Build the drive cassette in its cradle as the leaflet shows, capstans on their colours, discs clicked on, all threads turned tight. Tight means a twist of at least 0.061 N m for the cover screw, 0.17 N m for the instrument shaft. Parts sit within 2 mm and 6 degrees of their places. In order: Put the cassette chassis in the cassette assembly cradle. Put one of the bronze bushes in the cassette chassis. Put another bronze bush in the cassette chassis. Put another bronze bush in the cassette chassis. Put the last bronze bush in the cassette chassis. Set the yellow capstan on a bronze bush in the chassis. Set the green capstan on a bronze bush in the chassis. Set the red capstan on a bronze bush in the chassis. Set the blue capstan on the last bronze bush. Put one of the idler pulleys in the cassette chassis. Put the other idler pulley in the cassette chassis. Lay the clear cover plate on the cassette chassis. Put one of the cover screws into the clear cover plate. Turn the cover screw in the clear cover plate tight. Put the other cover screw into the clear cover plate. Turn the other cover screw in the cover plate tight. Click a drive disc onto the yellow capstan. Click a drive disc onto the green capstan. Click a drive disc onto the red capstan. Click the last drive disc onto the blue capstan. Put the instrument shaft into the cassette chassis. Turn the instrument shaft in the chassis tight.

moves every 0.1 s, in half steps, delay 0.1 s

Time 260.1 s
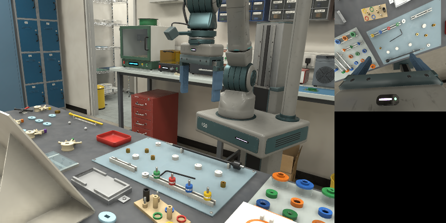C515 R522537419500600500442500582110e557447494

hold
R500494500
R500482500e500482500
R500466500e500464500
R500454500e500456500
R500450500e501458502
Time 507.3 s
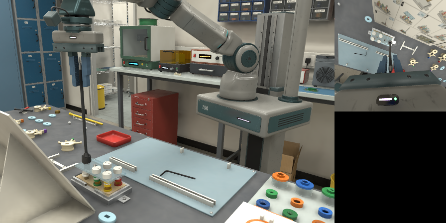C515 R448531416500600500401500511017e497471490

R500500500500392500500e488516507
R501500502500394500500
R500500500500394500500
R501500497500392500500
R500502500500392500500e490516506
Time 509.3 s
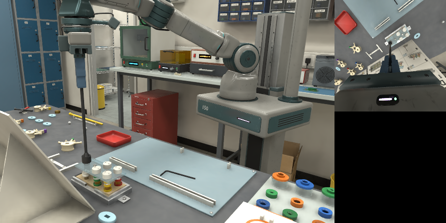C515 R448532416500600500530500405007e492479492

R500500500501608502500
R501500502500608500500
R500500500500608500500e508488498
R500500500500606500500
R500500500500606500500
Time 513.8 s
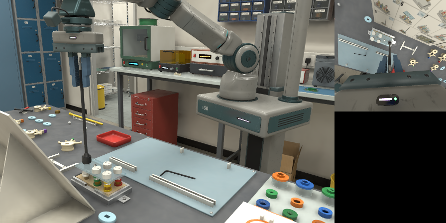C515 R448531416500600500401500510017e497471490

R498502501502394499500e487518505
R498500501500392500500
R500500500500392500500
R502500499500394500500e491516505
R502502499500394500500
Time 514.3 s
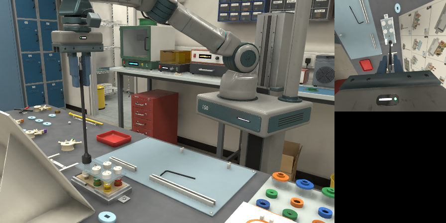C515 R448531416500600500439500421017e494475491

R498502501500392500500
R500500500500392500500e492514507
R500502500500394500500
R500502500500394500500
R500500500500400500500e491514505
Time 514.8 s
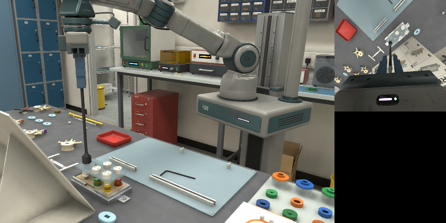C515 R448532416500600500535500406017e492479492

R500500500500438500500
R500500500500478500500
R500500500
hold
hold
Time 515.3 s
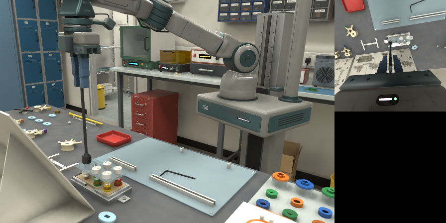C515 R448532416500600500575500434017e490480493

hold
R500498500500546500483
R500500500500592500500
R500500500500606500500e508490498
R501500502500606500500
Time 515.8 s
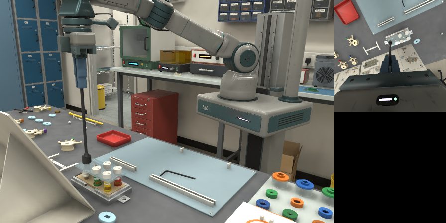C515 R448532416500600500548500413007e491479492

R500500500500608500500
R500500500501608502500
R500500500500606500500e507488496
R500500500500606500500
R500500500500608500500
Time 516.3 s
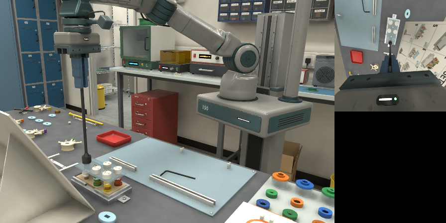C515 R448532416500600500451500413007e493476491

R500500500500608500500e509488495
R500500500500606500500
R500500500500606500500
R500500500500608500500e510488494
R500500500500608500500
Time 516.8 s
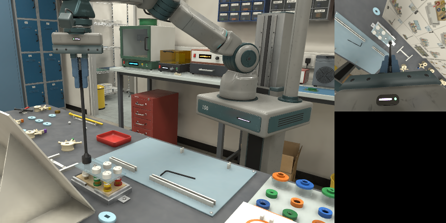C515 R448532416500600500400500495007e496472490

R500500500500606500500
R500500500500606500500e509490492
R500500500500608500500
R500500500500608500500
R500500500500606500500
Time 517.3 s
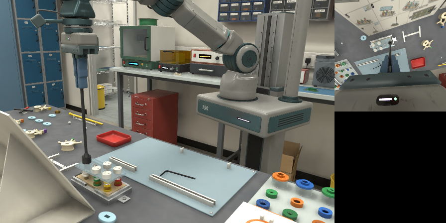C515 R448532416500600500444500583007e499468488

R500500500500606500500e511492491
R500500500500608500500
R498500501500608500500
R500500500500606500500
R500500500500606500500e511490491
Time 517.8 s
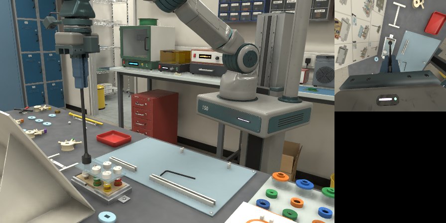C515 R448532416500600500541500591007e503466484

R500500500500608500500
R500500500500608500500
R500500500500608500500
R500500500500600500500e511494491
R500500500500562500500
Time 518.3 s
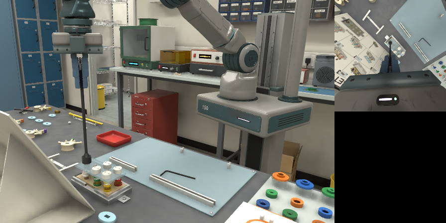C515 R448532416500600500599500513008e507463481

R500500500500522500500
R500500500
hold
R500500500501502502529
hold
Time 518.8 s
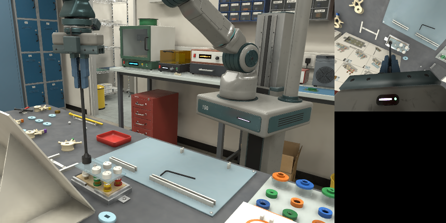C515 R448532416500600500599500486007e507463480

R500500500500500500500
hold
R498500501500492500500
R500500500500458500500
R500500500500422500500
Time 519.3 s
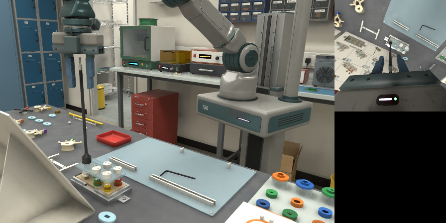C515 R448532416500600500600500492036e507463480

R499500503500404500500
R500500500500402500500e486508515
R500500500500402500500
R500500500500402500500
R500500500500402500500
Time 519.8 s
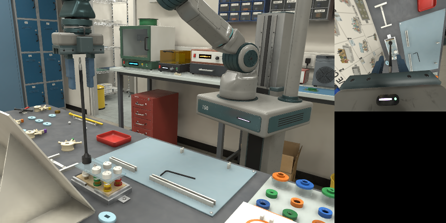C515 R448532416500600500568500573036e504464483

R500500500500400500500e486512512
R501500502500400500500
R499500503501402502500
R500500500501402502500
R500500500502402499500e484516509
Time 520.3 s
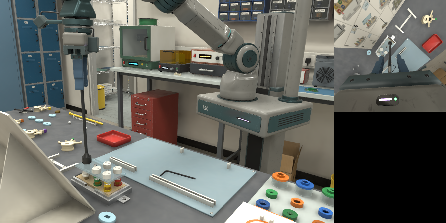C515 R448532416499600500481500598036e501466486

R500500500502402499500
R500500500500402500500
R502500499500400500500
R500502500500408500500e488514511
R498502501495444503500
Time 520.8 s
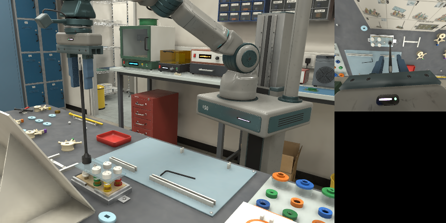C515 R448532416500600500410500543036e498469489

R497500499487484505500
R501498497478502510500
R501500497470506512500
R499498498467506511500
R498498497466506512500
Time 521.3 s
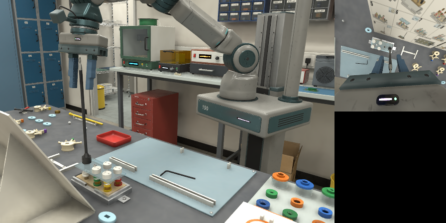C515 R448533416492598481405498531036e497465500

R498498497466506512500
R499498498466508512500
R499498498466508512500
R499496498466506512500e508486551
R499496498466506512500
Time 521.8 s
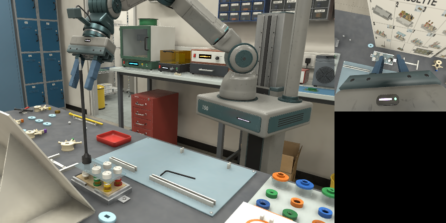C515 R447532415478585453407498538036e500458515

R497496499467506514500
R499494498467506514500
R499500498466506512500
R497528499472504511500
R499558498480504509500
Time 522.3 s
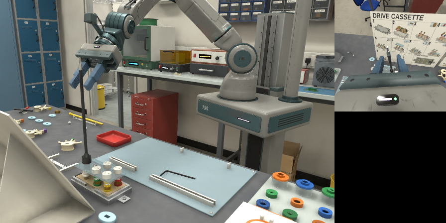C515 R447532415466563431410499544036e505452522

R501584497489502504500
R500598500
R498606504
R501604502
R502600499
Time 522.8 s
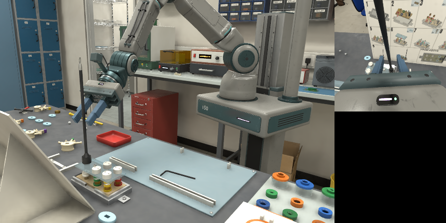C515 R447557415463557427411500545036e503456507

R500592500
R501572502
R501550502
R501538502
R500532500
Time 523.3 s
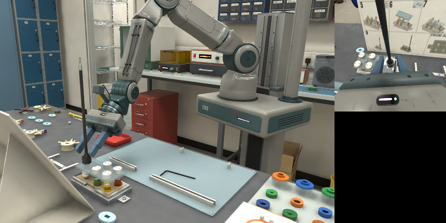C515 R447577415463558427411500545036e495469498

R500518500
R500506500
hold
hold
hold
R500498500500500500464
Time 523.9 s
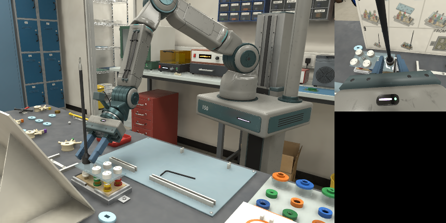C515 R447581415463558427411500545036e494472497

hold
hold
hold
R500500500498508501500
R500500500497522499500
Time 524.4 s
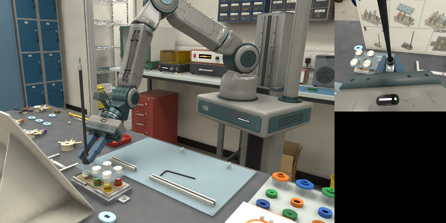C515 R447581414463558427411500546022e494472496

R500500500499532498500
R500500500500536500500
R500500500500538500500
R498500501500538500500
R498498501500530500500
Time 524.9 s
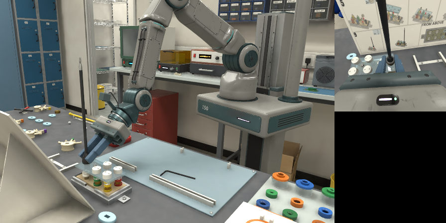C515 R447581415443558441428500569022e502468482

hold
hold
R500500500
hold
R500500500498504501514
hold
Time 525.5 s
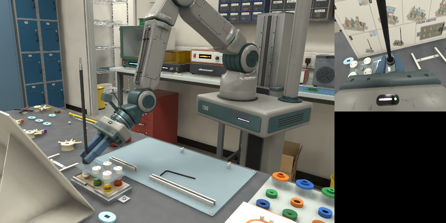C515 R447581415438558447434500575022e507467476

hold
R502500499500500500500
R507492505
R518480515
R531462526
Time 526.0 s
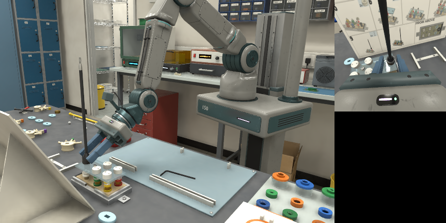C515 R448580416438557447435500576036e507467476

R544446537
R551438545
R553436546
R545444539
R533460530
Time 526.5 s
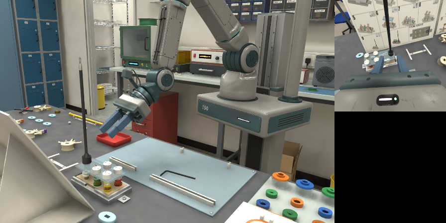C515 R461564426437557447435500576036e517451484

R519478517
R507490508
hold
hold
hold
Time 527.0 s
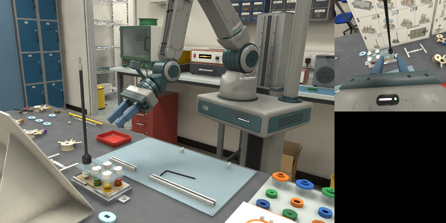C515 R464560430437557447435500576036e522445488

hold
hold
hold
hold
hold
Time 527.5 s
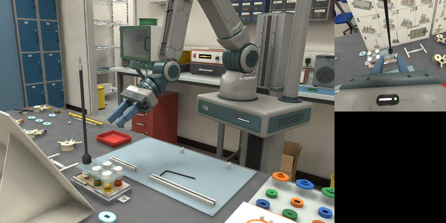C515 R464560430437557447435500576036e522445488

done
